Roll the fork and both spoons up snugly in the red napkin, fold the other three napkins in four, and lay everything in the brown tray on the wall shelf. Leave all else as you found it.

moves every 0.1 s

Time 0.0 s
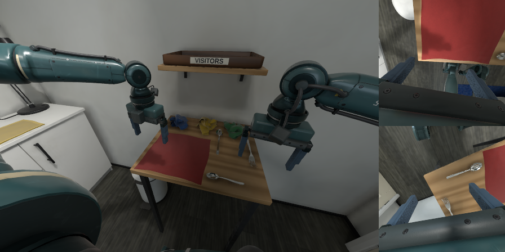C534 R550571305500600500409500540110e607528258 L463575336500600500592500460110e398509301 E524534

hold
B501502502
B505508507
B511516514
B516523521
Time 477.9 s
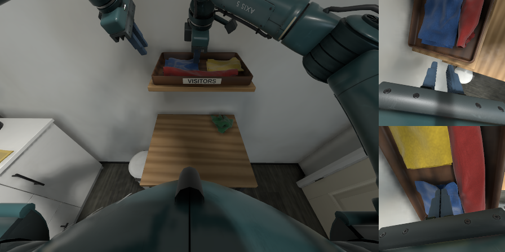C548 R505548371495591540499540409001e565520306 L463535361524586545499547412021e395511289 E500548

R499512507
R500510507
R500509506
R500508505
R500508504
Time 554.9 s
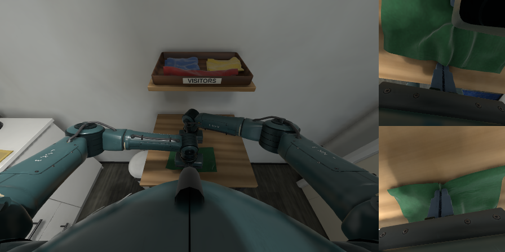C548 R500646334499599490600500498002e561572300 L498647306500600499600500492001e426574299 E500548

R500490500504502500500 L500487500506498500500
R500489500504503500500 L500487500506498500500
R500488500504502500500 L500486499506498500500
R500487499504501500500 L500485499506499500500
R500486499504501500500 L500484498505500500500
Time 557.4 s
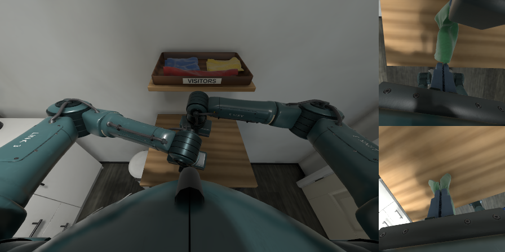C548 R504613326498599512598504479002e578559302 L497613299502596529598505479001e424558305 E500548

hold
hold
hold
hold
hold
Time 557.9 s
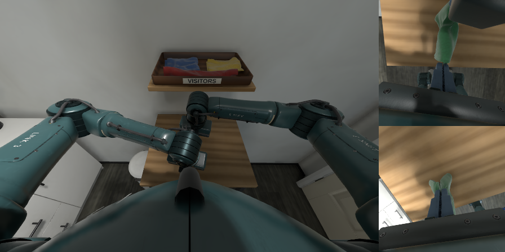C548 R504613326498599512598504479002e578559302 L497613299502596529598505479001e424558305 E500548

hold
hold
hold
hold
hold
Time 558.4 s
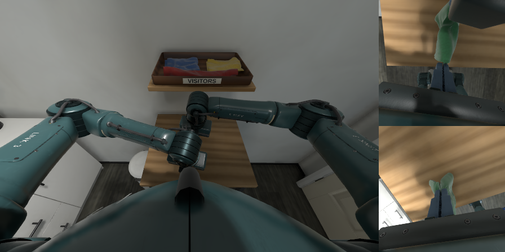C548 R504613326498599512598504479002e578559302 L497613299502596529598505479001e424558305 E500548

hold
hold
hold
hold
hold
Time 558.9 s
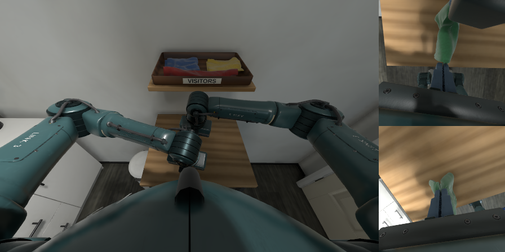C548 R504613326498599512598504479002e578559302 L497613299502596529598505479001e424558305 E500548

hold
hold
hold
hold
hold
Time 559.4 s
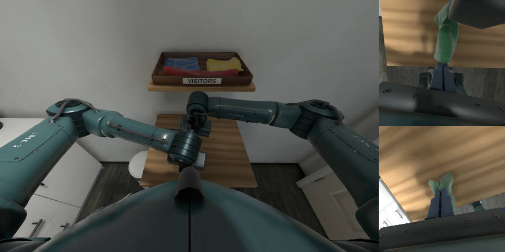C548 R504613326498599512598504479002e578559302 L497613299502596529598505479001e424558305 E500548

hold
hold
R503496499500504501500 L499496500501504501500
R505492496501508502500 L497492499501508502500
R507489495502511503500 L496489499502511503500
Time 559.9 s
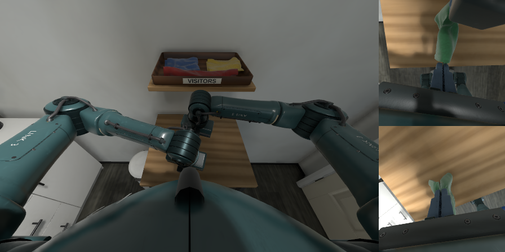C548 R505611325497599513596507472002e579559301 L497611299502596530596507472001e423557305 E500548

R508488494502513503500 L496488498502513503500
R509487494502514503500 L495486498502514503500e496484502
R509486493502514503500 L496485499501514503500e495483502
R509484494502514503500e511493497 L497484499502514503500e496483502
R509484494501514503500e512493497 L498484499502514503500
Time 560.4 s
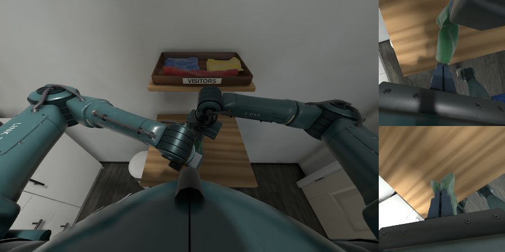C548 R510603322495598518585514449002e585557300 L495603298505594532585513449001e421549306 E500548

R510482494501514503500e511493497 L499483500502514504500
R511481495501514504500 L500481502501514504500
R511479495502514504500 L500478504501514504500
R511477495502514504500 L500476505501514504500
R511475496501514503500 L500475506502514504500
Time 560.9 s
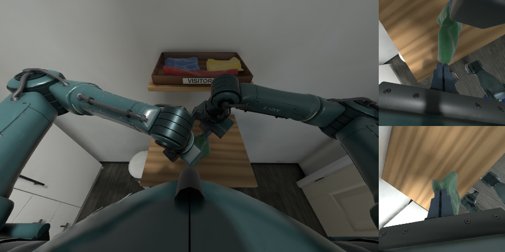C548 R515592319493597523568521430002e591553297 L495592300506594533568521430001e420540307 E500548

R511473497501513503500 L501473507502513504500
R510469498503512504500 L502469507503511504500
R510465499504511504500 L502465506504510503500
R510461500504510503500e507477499 L503462506504510503500
R509458500504509503500e508466498 L504458507504509504500
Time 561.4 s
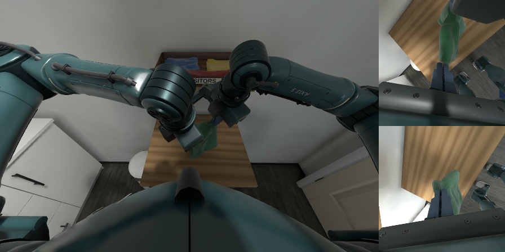C548 R521574318492595530551529419002e596546296 L496574304507592538551529419001e420529306 E500548

R509456500504509503500e508463496 L505456508504509504500e505483500
R509455500504508503500e508461494 L505455509505509503500e503472495
R509457500504508503500e507462492 L505458509504508503500e501469493
R508459501504508503500e507463490 L505458509504508503500e502471492
R508461501505507503500e505470490 L506460509505507503500e502469490
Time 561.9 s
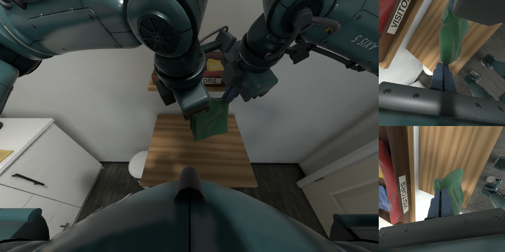C548 R525551318492592538537538415002e600526293 L499551308508590543536538415001e422515304 E500548

R507462503506505502500e505472489 L505462509507505502500e502467488
R507462504507504502500e505472487 L505463509507504502500e503472489
R506463505506504502500e504477489 L505463510507504502500e504479491
R506464507506504502500 L505464511507504502500e503475487
R506465509506504502500e502482491 L505465512507504502500e502474486
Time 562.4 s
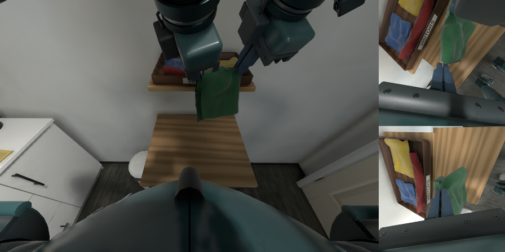C548 R528532320492587549528549417002e602513287 L501532313508584553528550418001e423501297 E500548

R506467510507504502500e503480488 L504467513507504502500e503480489
R506470510507504503500e502484489 L504470513506504503500
R506475511507504503500 L504475515507504503500
R506479513507505503500 L505478518507504502500
R505482517508505503500 L504481523508504503500
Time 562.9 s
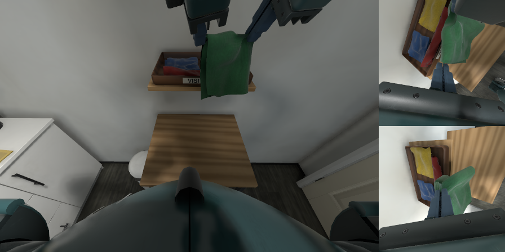C548 R532518326492580560519560422002e603506283 L504518321509578562520560422001e425494294 E500548

R505484522509504503500 L504484528509504503500
R505486529510504503500 L505486534510504504500
R506487534510504504500 L505487540510505504500
R505489539509504504500 L504489544510505504500e504501502
R505491540509504504500 L503491546509504504500e505503504
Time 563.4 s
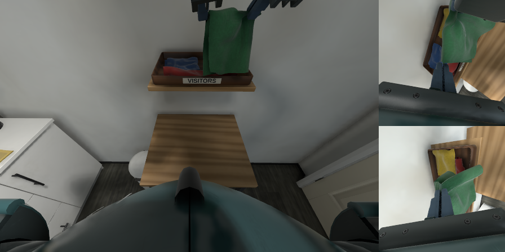C548 R534511343492569572510573432002e603508284 L506511341509567574509573433001e428494294 E500548

R504494539508504504500 L503493544508503503500e507509508
R503496538507503503500e495509509 L503496542507503503500
R503500538506502502500 L502499541506503502500
R502502537506502502500 L502502541506502502500
R502504537505502502500 L502505541505501502500
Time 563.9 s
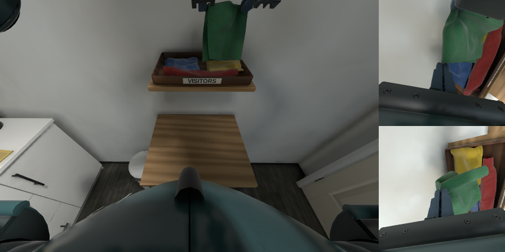C548 R536510363492559580503580441002e600512288 L508510363509559580502581441001e433498298 E500548

R502506538504502502500 L502506541504501502500
R501506536504501502500 L501507538504502501500
R501506532 L501507534
R501504523503501501500 L501506525503501500500
R501504515 L501503517
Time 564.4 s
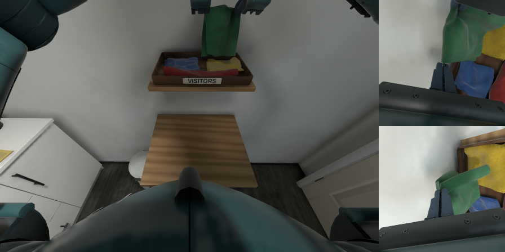C548 R537513379492555583499583445002e595515293 L509513380509555583499584445001e438504301 E500548

R500502507 L500501508
hold
hold
hold
hold
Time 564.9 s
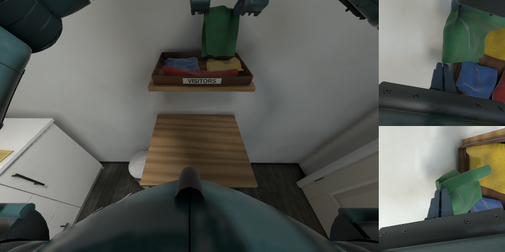C548 R537513381492555583499584445002e594516294 L509513381510555583499584445001e439505302 E500548

hold
hold
hold
hold
hold
